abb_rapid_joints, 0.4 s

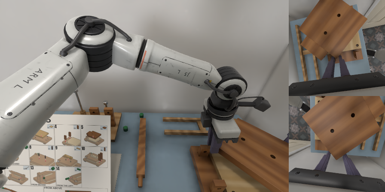R joints 100 34 -105 63 -80 83 -85, 606 -276 136, 6 -1 -100, 92 39 5, 52. L joints 110 7 -114 82 -71 62 3, 505 -37 133, 13 -14 -98, -91 -40 -7, 18. Torso joints 365. Base. Camera 149 41 532, 73 38 -56, 47 -89 0
T_ROB_R: MoveAbsJ [100.3,33.6,-104.9,62.9,-80.2,82.9,-85.2], vmax, fine, tool0;
T_ROB_R: g_MoveTo 51.6;
T_ROB_L: MoveAbsJ [110.3,6.8,-114.1,82.5,-70.7,62.3,2.8], vmax, fine, tool0;
T_ROB_L: g_MoveTo 17.7;
Set_torso [364.6];
Set_base [0.0,0.0,0.0];

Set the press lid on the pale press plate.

T_ROB_R: MoveAbsJ [99.7,30.1,-103.2,59.2,-79.5,83.0,-97.4], vmax, fine, tool0;
T_ROB_R: g_MoveTo 49.8;
T_ROB_L: MoveAbsJ [114.4,5.1,-115.5,89.7,-73.4,57.7,23.1], vmax, fine, tool0;
T_ROB_L: g_MoveTo 15.8;
Set_base [0.1,0.0,0.0];
